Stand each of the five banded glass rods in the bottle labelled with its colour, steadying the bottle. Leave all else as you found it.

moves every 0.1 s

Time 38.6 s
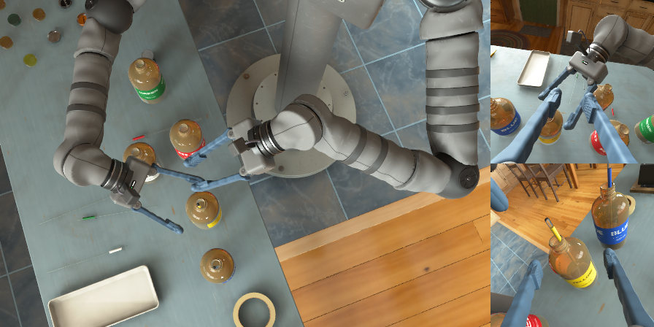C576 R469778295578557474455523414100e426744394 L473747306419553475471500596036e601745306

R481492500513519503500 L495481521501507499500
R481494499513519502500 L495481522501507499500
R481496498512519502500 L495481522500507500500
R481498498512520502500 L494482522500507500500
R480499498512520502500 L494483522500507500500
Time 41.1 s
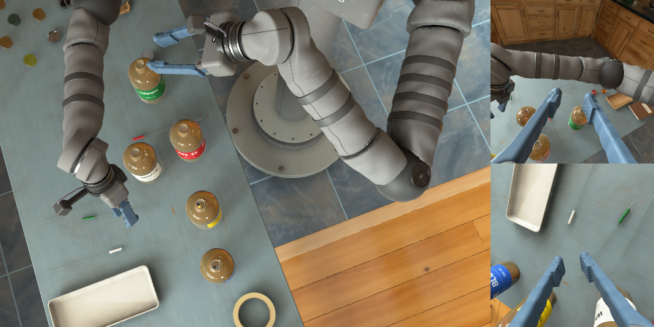C576 R431790290511594469425528559026e422735394 L458714355416553514516499599036e569721300

R486512502509522503500 L494488524500506502500e482496505
R486511503509522503500e509488485 L495489522500506502500e484498505
R486511503509521503500e509487484 L496491519500506502500e487500504
R487510504509521503500e510485483 L497492516500506501500e490499503
R487510505509521502500e511486483 L499494514500505501500
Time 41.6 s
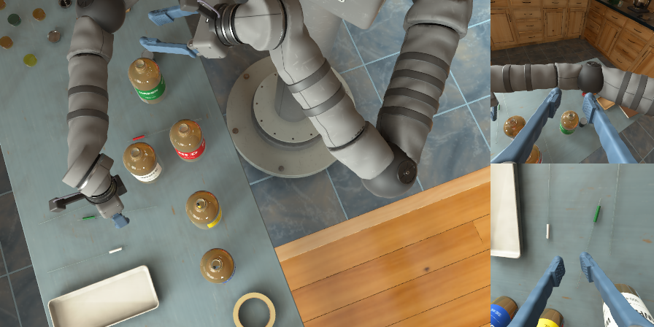C576 R425795291498598482449515585026e426731388 L456709365417551522526500597036e563720302

R488509506509522502500e513488483 L500496509500504501500
R488509507509522503500e514488483
R489508508509521503500e515488483
R490506508508520503500
R492503506505514502500
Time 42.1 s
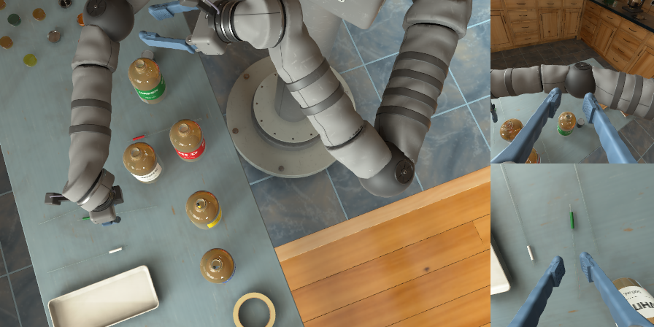C576 R420799294491600496478502597026e432726380 L456708367417550524528500596036e562720302

R497502503503508501500
hold
R500500500
hold
hold
R497515500500500500486
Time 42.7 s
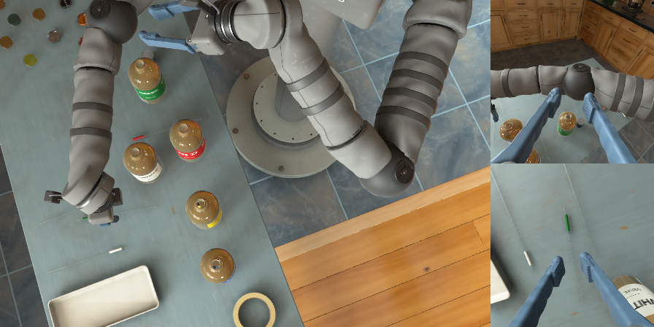C576 R419799295490600498482500598026e433725379 L456708367417550524528500596036e562720302

R495528500
R496532500
R497524500
R499513499
R499508500
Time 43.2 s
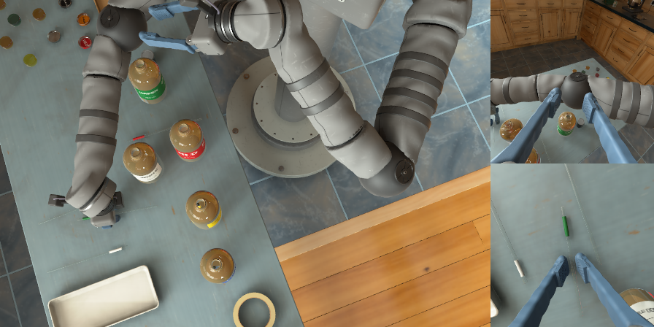C576 R418809295491600498482500598012e438729377 L456708366417550524528500596036e562720302

hold
hold
hold
R500503500500500501494
hold
hold
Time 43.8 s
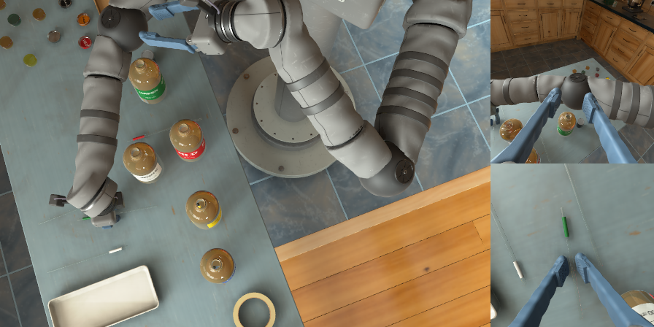C576 R418809295490599498482500598010e438730377 L456708367417550524528500596036e562720302

hold
hold
hold
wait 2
R500498500
R501492500499500499500
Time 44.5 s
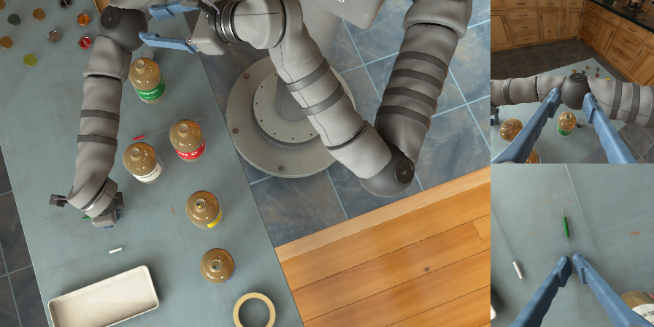C576 R418809295490599498482500598003e438730377 L456708366417550524528500596036e562720302

R506482497494497498500
R511473494489493496500
R515467493484489496500
R516464494482487495500
R515462496480486495500
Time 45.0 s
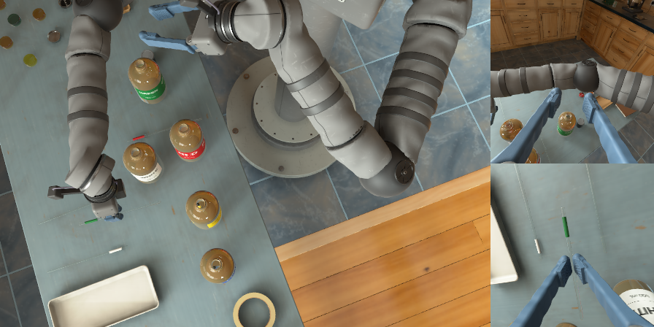C576 R423797293496598479471519594003e425729388 L456708366417550524528500596036e562720302

R513461498480486495500
R512461500480486496500
R511461502480486497500
R509461505480485498500
R508461507481485498500
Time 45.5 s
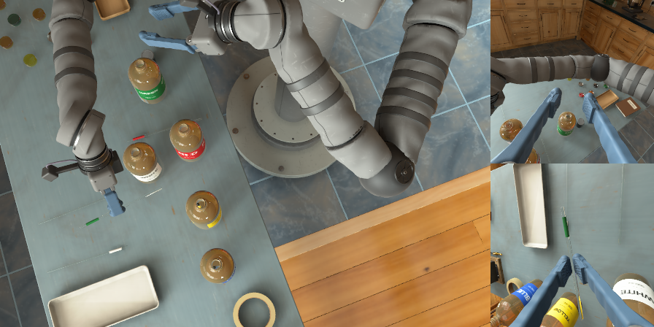C576 R427782293506589455456543579003e412732405 L456708366417550524528500596036e562720302

R506461510481485499500 L499500500
R506462512481485499500 L499500501
R504463515480485500500 L498500501
R503463516480485501500 L497500502
R502464519480485501500 L496500502
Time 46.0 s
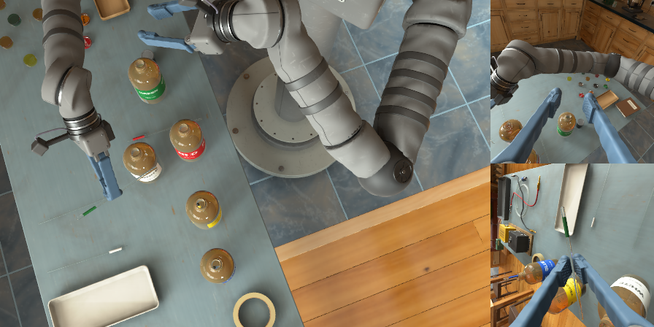C576 R429766298519573434441562552003e405735422 L455708367417550524528500596036e561720302

R502465521481485502500 L496500502
R501466523481485502500 L495500503
R502467525481485503500 L495500503
R501468527480486503500 L494500504
R501470529480486503500 L493500504
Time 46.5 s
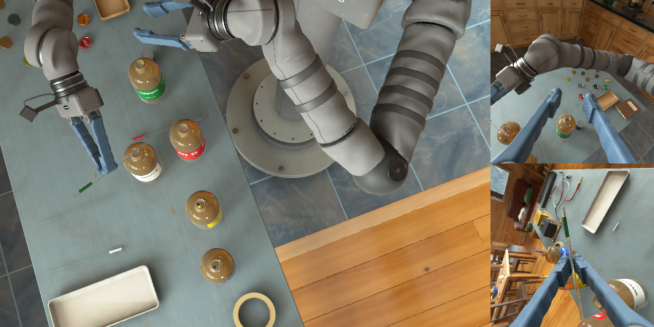C576 R430750309533551421430570516003e402737440 L453708368417550524528500596036e559720303

R501471530480486504500e502509540 L493500505
R500473532481485504500 L492500504
R501475533481485505500 L493500504
R501476535480486505500 L492500504
R502478536480486505500 L492500505
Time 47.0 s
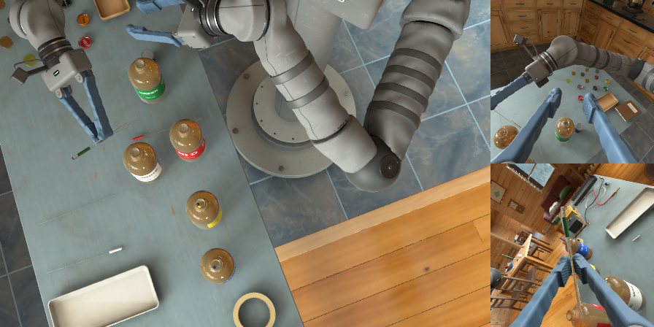C576 R430739323548530417426565481003e403740456 L450708370417550524528500596036e556719304

R502479538480486505500 L492500505
R503481539481486506500 L492500505
R504483540481486506500 L492500505
R505486541480486506500 L493500505
R506488541480486506500 L493500504
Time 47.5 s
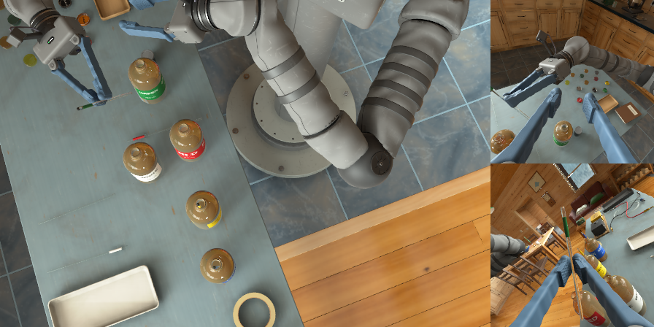C576 R430732340561512422428549451003e406744469 L446709372417550524528500596036e552718306

R507490542480486506500 L494500503
R509492543481486506500 L494500504
R510494544481486506500 L494500504
R511496545480486507500 L495500503
R512498545480486507500 L496500503
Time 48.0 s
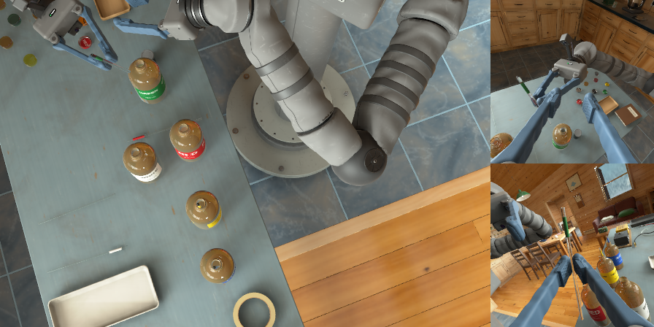C576 R434728359575497433436524427003e411749478 L444708373417550524528500596036e550718307

R513501545481486507500 L497500502
R513503543482487506500 L497500502
R513504539484488506500
R509503526489491504500
R505502514
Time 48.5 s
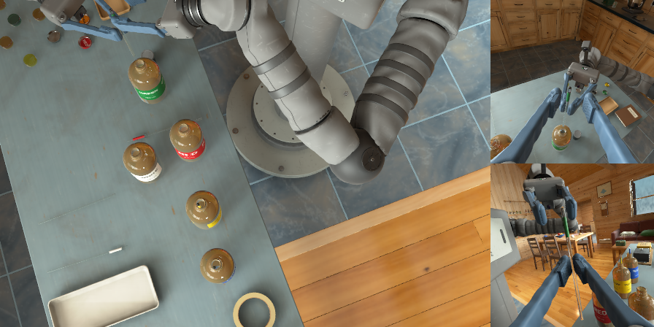C576 R438729375584489447447501415003e416753484 L443708374417550524528500596036e549718307

R502502504
hold
hold
hold
L491505503
L484510505500500501500e488513509
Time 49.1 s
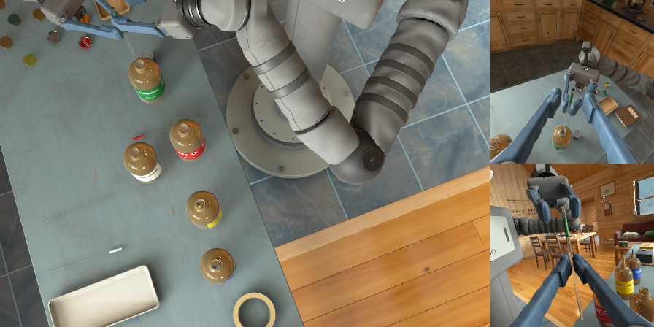C576 R438729375585490448448500414003e416753483 L443709374417550524528500596036e548718308

L481513506
L485510504
L492505502
hold
hold
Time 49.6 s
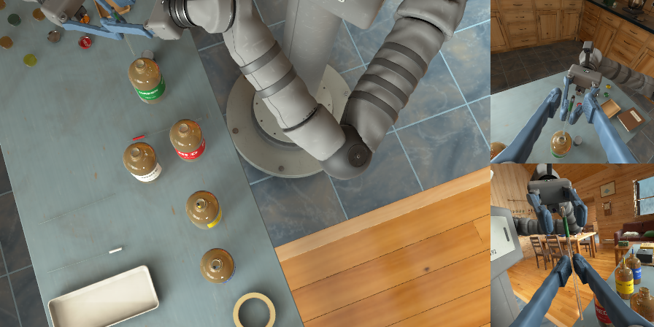C576 R438729375585490449448500414003e416753483 L437712376417550524528500596036e544722311

L500500500501500500464
hold
hold
hold
hold
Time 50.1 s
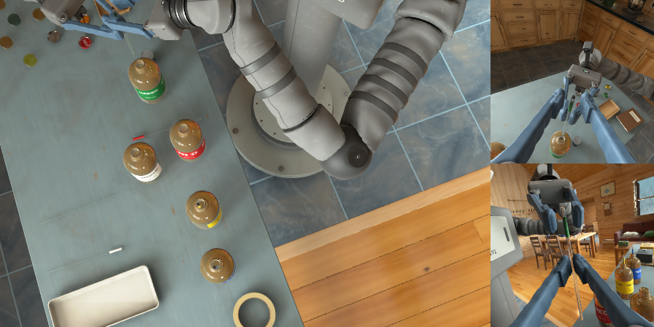C576 R438729375585490448448500414003e416753483 L437712376417549525528499596012e544722311

hold
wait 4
R500500500499500500519
hold
hold
hold
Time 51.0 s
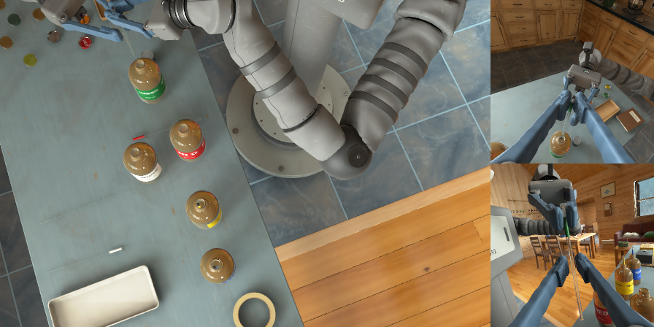C576 R438729375585489449448500414012e416753483 L437712376417549525528499596004e544722311

hold
hold
R500504500502501502540 L500501500
R501513499505503505540 L500502500
R502523498508505509540 L500504500
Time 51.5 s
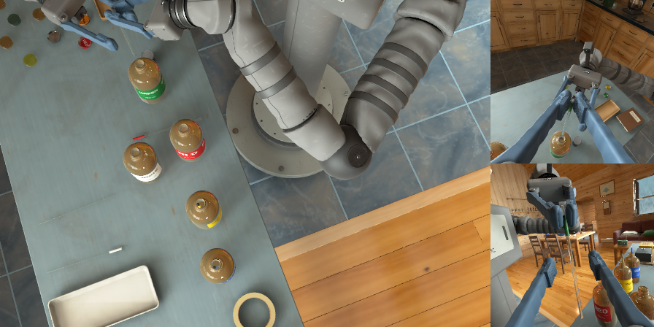C576 R438730375585490448448500415054e416752484 L437712376417549525528499596004e544723311

R502531497510506512536 L500505500
R503536497512507514500 L500506500499500500500
R502538497513508516500 L500506500
R503539497513508516500 L500506500
R502539497513508516500 L500506500
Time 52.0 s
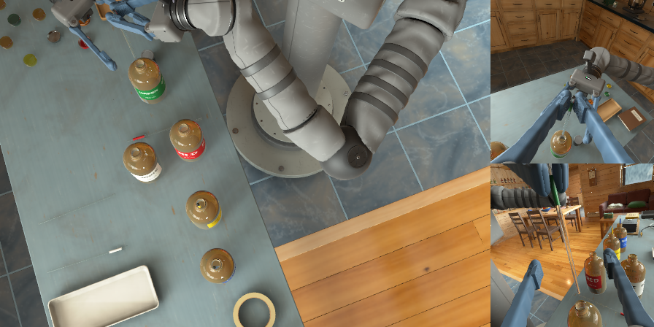C576 R440745374578518440439502421100e415745491 L437715376417549524528500596004e545724311

R502540497513508516500 L500506500
R502539498513509516500 L500506500
R502535498512508515500 L500506500
R501530499510507513500 L500505500500500499500
R501521499508505509500 L500504500
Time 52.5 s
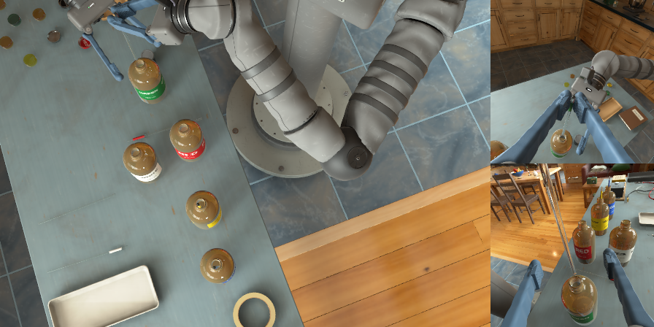C576 R441761373564544437429501429100e414736496 L437717376417550524528500596004e545726311

R500512500
R500505500502501502500
hold
hold
hold
R500514500 L499501500
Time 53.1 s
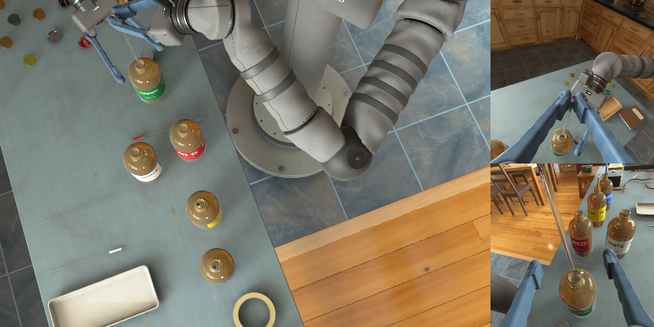C576 R441764372560549437428500431100e413734496 L437718376417550524528500596004e545726311

R500530500 L499502500
R500548500 L500504500
R500557500 L500505500
R500562500 L500505500
R500562500500500501471e514532495 L500505500
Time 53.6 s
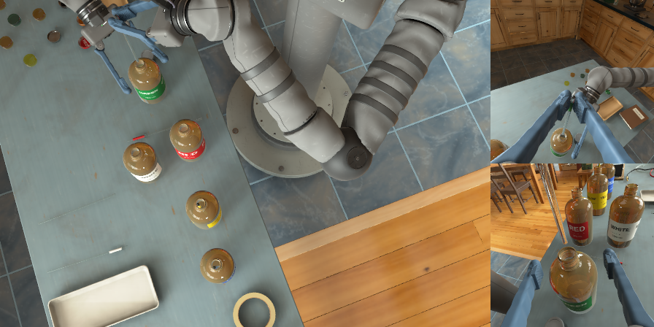C576 R441782372561549437428500431100e416742495 L437719376417550524528500596004e546727311

R500552501e513527495 L500504500
R500538501 L500503500
R500521500
hold
hold
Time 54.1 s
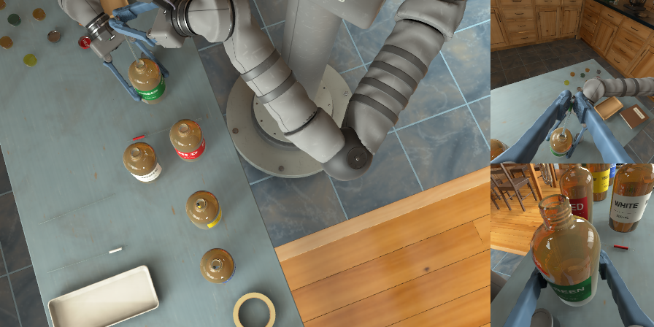C576 R441797372560549437428500431075e420750494 L437721376417550524528500596004e546728311

hold
L500500500
hold
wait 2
L500505500
L500510499
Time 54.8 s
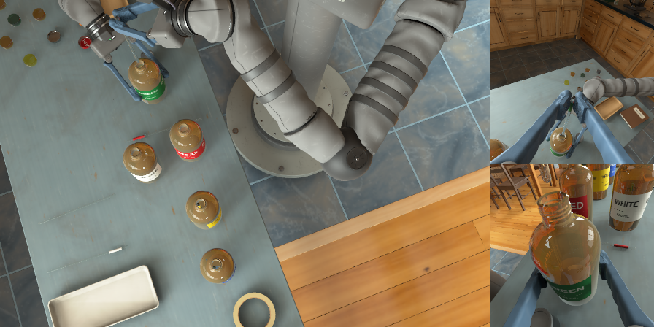C576 R441797372560549437428500431074e420750493 L437721376417550524528500596004e546728311

L500518499e505519503
L500524499
L500536500
L500545500
L500554500
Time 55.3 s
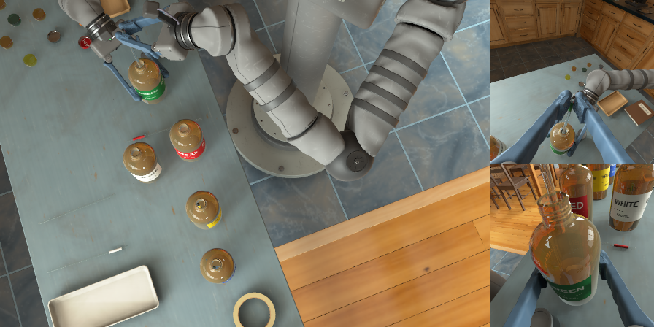C576 R441797372560549437428500431074e420750493 L437735376417550524528500596004e549738313

L500558500e519545513
L500560500
L500558500
L500548500
L500536500
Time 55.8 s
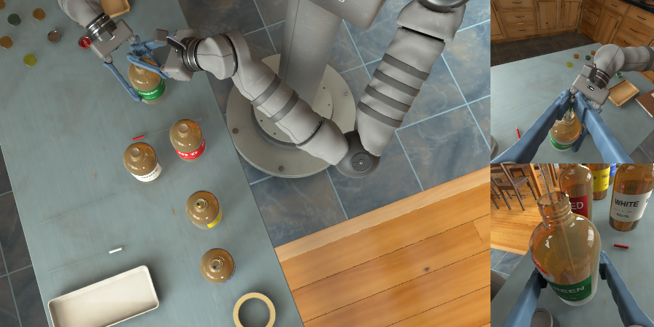C576 R441797372560549437428500431074e420750493 L437758376417550525528500596004e557754318

L500522500
L500514500500500500530
hold
hold
hold
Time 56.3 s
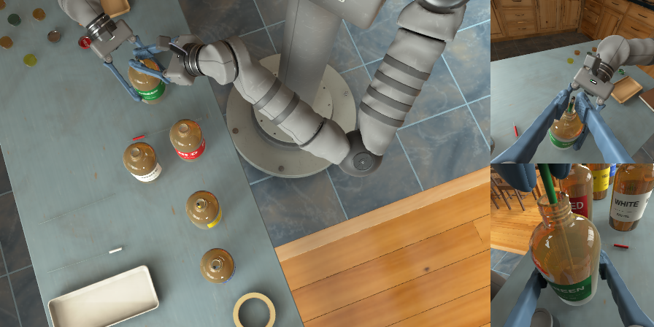C576 R441797372560549437428500431074e420750493 L437763376417550525528500596010e559758320

hold
hold
hold
hold
R501503500501500500525 L500492496500498497490e494495499
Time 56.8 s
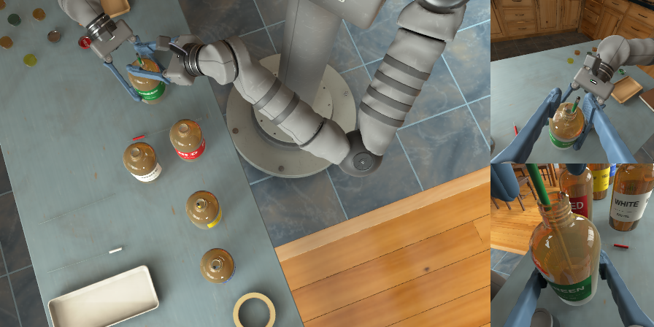C576 R441797372560549437428500431074e420750493 L437763376417550524528500596036e559758320

L500484491500495494500
L500477485500493490500
R499501501 L500477482499491487500
R494488506499500499500 L501482478499491486500
R488474512497498498500 L501490478499490485500
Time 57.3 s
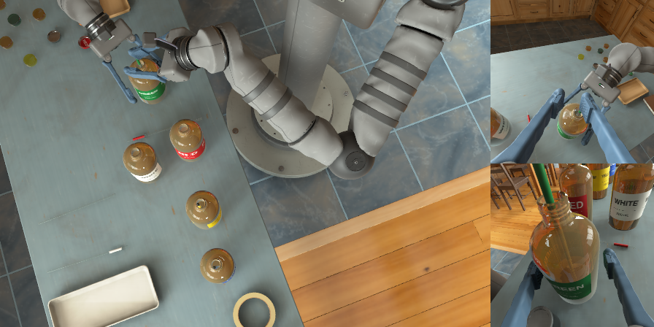C576 R440796374561549438428500431099e419750494 L437755369423562516517497598026e552747316

R484458517496497497500 L502501477499490484500
R483446517495495496460 L502510477499490484500
R486436513494495495460 L503519477499490484500
R491431508494494494460 L503526478499490484500
R497429502494495494460 L503533480499491484500e489492503
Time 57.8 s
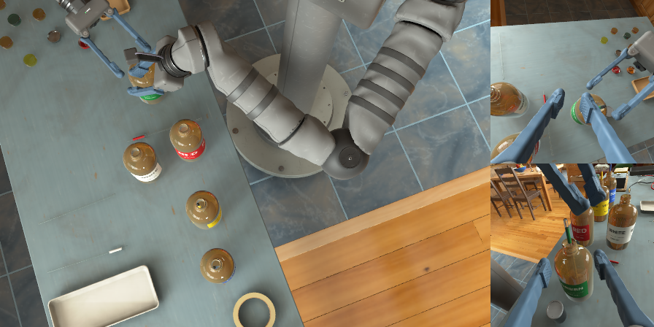C576 R434772379567541438433499426061e417739498 L438761359438579505502495600026e546735313

R501429497494495495465 L502537481499491485500
R505429492495496495500 L503540482500491485500
R508430488495496496500 L503541484500491485500
R511432485 L503541485500491485500
R512433482497498498500 L504541487500491485500
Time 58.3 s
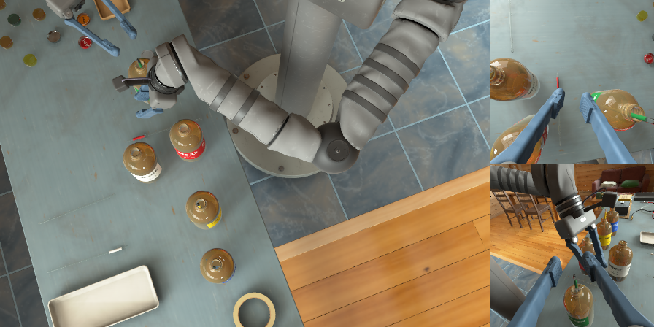C576 R436742375572533440437498423035e411732495 L439778352457590498488496599026e542734316

R513437481499499499500 L504539489501492485500
R511442480500501499500e483470483 L503535490501492486500
R510448481502502501500e486481480 L503531492501493487500
R508453481503504503500e488496475 L503526494500493489500
R506456482504505504500e487507468 L503524495500494489500
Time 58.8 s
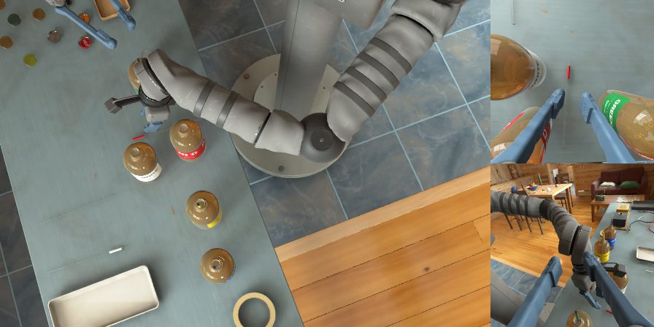C576 R441719367571536439435499424035e404721487 L441792348476597496476498597026e535734321

R501461483507507506500e487503465 L503523495501494489500
R496467486510509509500 L503523496501493487500
R493477490509509508500 L503517497501494490500
R495487494 L501509498
R498495498502503502500 L501503499
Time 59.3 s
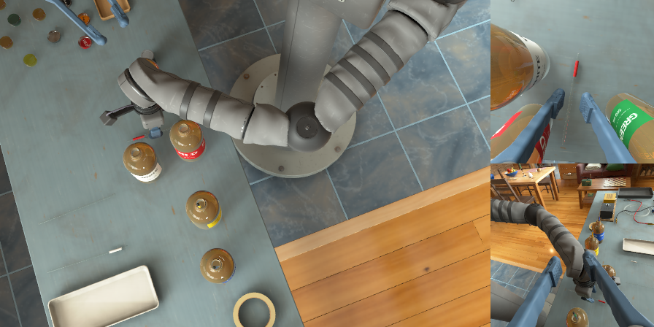C576 R440708362561549438428500430035e400720474 L442799347490599497469500595026e529734326

hold
L500500500500500500500
hold
hold
L500515500500500500486
L500529501
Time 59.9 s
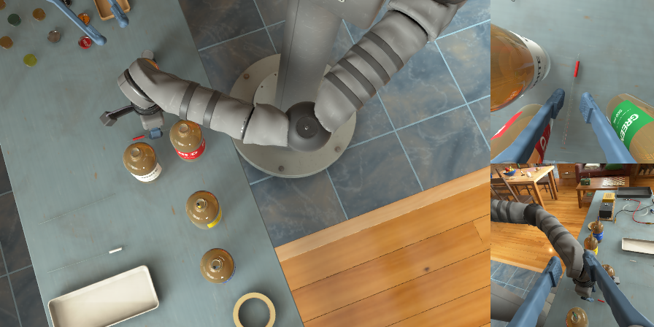C576 R440708362560550437428500431035e400720474 L442800347490599496468500595026e529734327

L501533501
L500524501
L500513500
L500508500
L500505500500501500500
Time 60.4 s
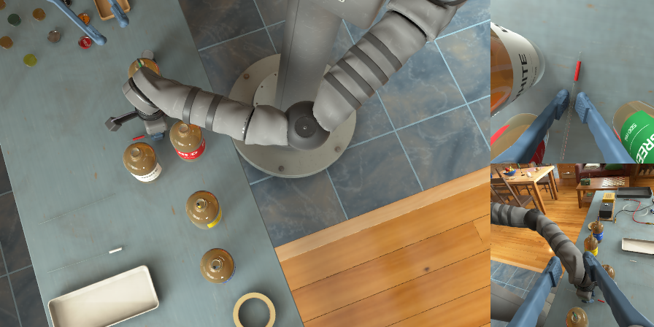C576 R440708362560550437428500431035e400720474 L442809347490599496468500595012e529740329

hold
hold
L500504499500500500500
hold
hold
L500504500500500500494
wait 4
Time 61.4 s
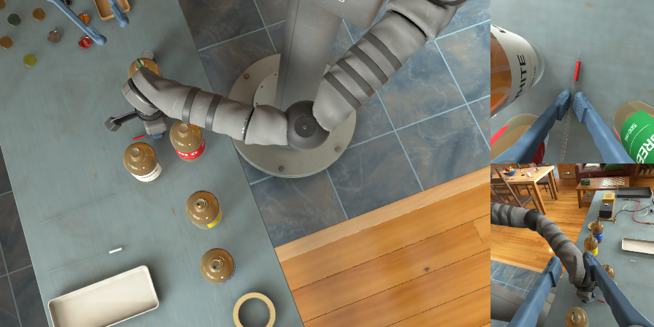C576 R440708362560550437428500431035e400720474 L442809347490599497469500595004e529740329

L500504499
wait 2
L500499499
L500492500500500501500
L498480501500499506500
R500500500 L496467503501499512500
L494456504502499518500
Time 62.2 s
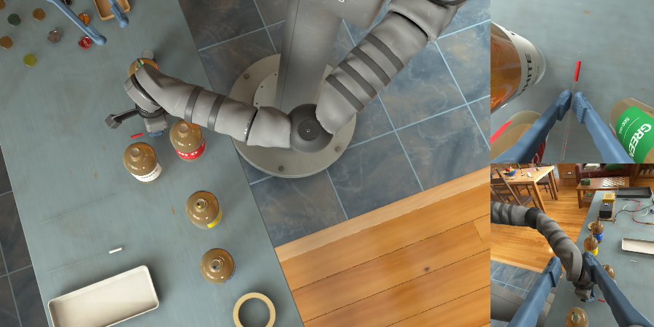C576 R440708362560550437428500431035e400720474 L441804348485599497468498595003e532739326

L494450504502499521500
L494447504502499523500
L496446504502499523500
R502500498 L498446503502499523500e531505481
R504500496 L500447501501500523500
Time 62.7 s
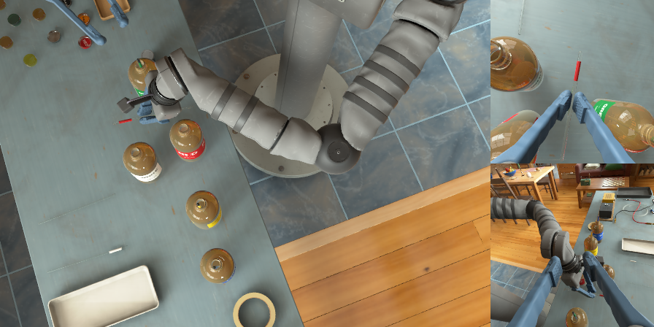C576 R440708362560550437428500431035e400720474 L439784349457590498469487594003e544738316

R507500493 L503448499501500523500
R509500490 L505448497500500524500
R512500487 L508449496500501524500
R515500484 L511451495499501524500
R516500482 L515454492498502524500e540518492
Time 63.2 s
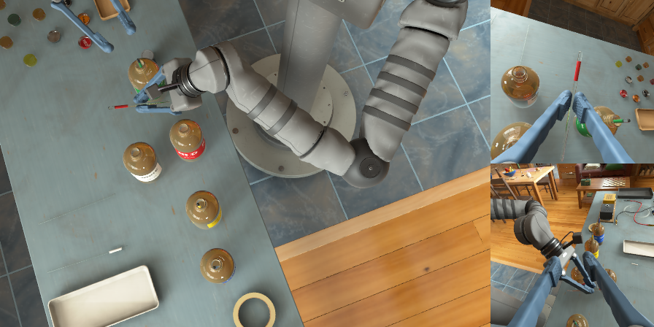C576 R444708359560550437428500431035e399722468 L441762348429570498475478594003e559741310

R518500481 L518456491497502524500e542521495
R519500480 L520459488496502524500e546523497
R519500479 L522461487496502523500e548523499
R519499479 L525465486495502523500
R519499479 L526468485494503523500
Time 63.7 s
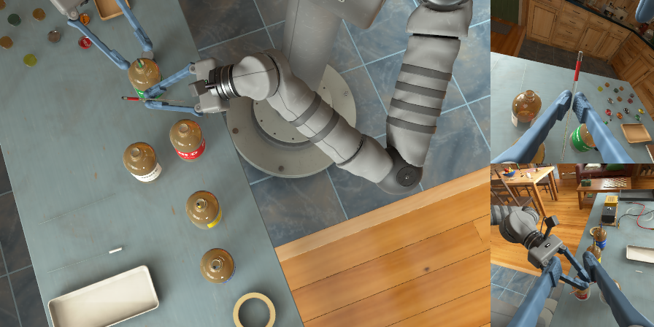C576 R452708349560550438428500431035e398725456 L450742344408539497487477596003e578750309

R518500481 L527472485492503523500
R516500482 L525475486491503523500
R514500485 L523478488490504523500
R512500487 L520480490489504522500
R509500490 L516482492487504521500
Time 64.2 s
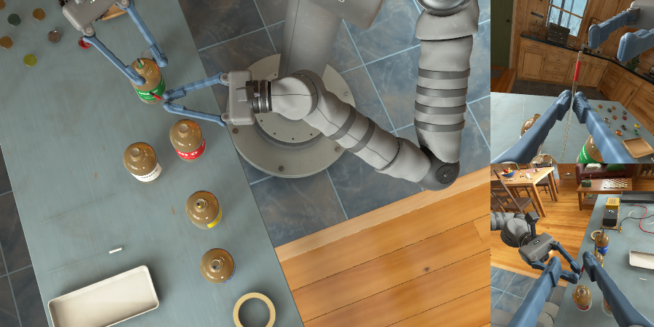C576 R459708342560550438428500431035e398726446 L461731338400507499498487599003e599757313

R506500494 L512484495487503519500
R503500497 L507489497490502514500
hold
hold
L500500500
